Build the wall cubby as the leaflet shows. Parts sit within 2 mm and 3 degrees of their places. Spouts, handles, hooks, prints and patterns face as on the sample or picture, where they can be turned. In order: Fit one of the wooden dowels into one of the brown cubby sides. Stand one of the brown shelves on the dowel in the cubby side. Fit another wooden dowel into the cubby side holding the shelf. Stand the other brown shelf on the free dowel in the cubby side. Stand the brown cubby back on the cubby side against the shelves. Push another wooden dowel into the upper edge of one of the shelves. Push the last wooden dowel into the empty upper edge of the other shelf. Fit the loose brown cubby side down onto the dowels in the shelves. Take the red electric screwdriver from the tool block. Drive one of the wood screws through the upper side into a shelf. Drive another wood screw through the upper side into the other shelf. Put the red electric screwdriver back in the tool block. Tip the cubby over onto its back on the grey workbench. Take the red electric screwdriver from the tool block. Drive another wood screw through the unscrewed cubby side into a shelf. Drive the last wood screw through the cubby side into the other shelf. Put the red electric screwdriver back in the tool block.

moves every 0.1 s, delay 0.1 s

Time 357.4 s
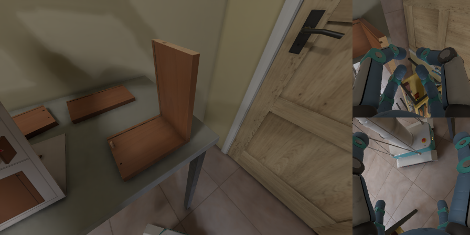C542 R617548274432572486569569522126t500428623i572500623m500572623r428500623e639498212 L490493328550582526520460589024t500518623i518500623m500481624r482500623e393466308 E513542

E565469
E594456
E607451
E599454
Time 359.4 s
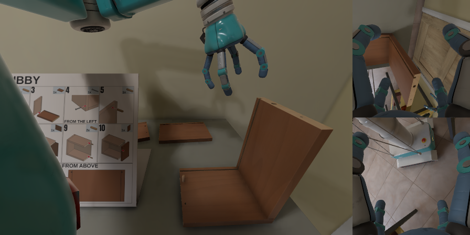C526 R621553201435572525569569480126t500428623i572500623m500572623r428500623e605504137 L532519334538592502547479586114t500564624i563500624m500436624r437500624e442476353 E547527

L481531528497485510500m500497499
L480531529496484509500
L480530529496484509500
L480530528497484510500i501500500
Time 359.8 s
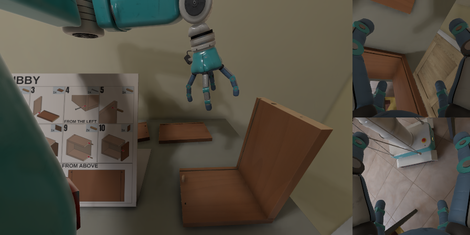C526 R621553201435572525569569480126t500428623i572500623m500572623r428500623e605504137 L522534348522598504525490596120t500567623i566500623m500434623r434500624e439480352 E547527

L480530527497485510500
L481530528496485509500
L480530528496485509500
L481528526497485509500
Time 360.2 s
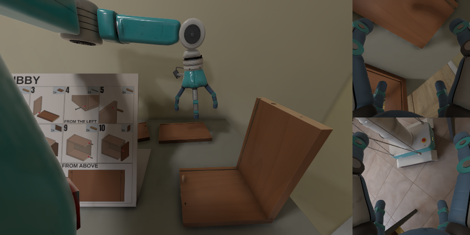C526 R621553201435572525569569480126t500428623i572500623m500572623r428500623e605504137 L515546359508600502506497600120t500567623i567500623m500434623r434500624e438484352 E547527

L485523521498488507500
L490516515498492505500
L494507508499496503500
L497501502
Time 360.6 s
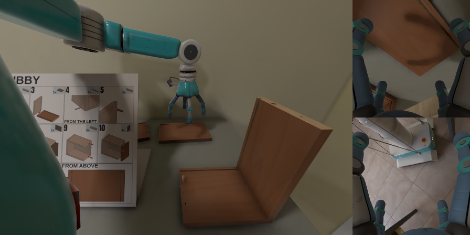C526 R621553201435572525569569480126t500428623i572500623m500572623r428500623e605504137 L510554366500600499492501600120t500567623i567500623m500434623r434500624e440487352 E547527

hold
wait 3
L500498500
L501498500
hold
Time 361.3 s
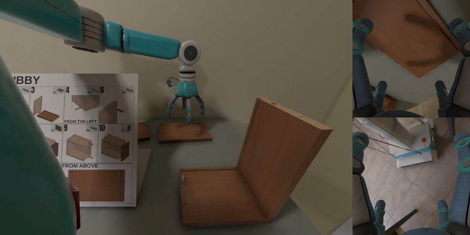C526 R621553201435572525569569480126t500428623i572500623m500572623r428500623e605504137 L510554366500600500492500600120t500567623i567500623m500434623r434500624e440487352 E547527

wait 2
Li502500499r497500499
Lt500502500i509500497m500498500r491500497
Lt500504500i518500493m500496500r480500492
Lt500505500i520500491m500494500r478500491
